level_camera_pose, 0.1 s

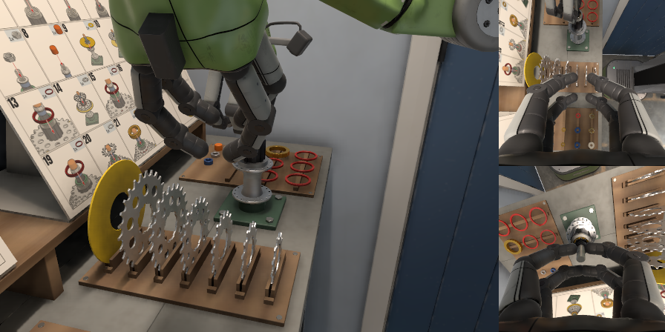R -7 182 528, 0 100 0, -47 0 -88, 9, tips 18 -13 130, 18 12 131, -18 6 129, -18 -5 129. L -23 110 320, 13 85 52, 97 0 -24, 12, tips 18 14 147, 18 -14 146, -18 -14 146, -18 14 146. Base. Camera 300, 1 41 91, 100 -2 0
R498545382500600500453500412009t500500500i500500500m500500500r500500500 L494527330513585552597500476012t500500500i500500500m500500500r500500500 B500500500

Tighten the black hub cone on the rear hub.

R500546384500600500416500446000t500513492i500479487m500483489r500518488
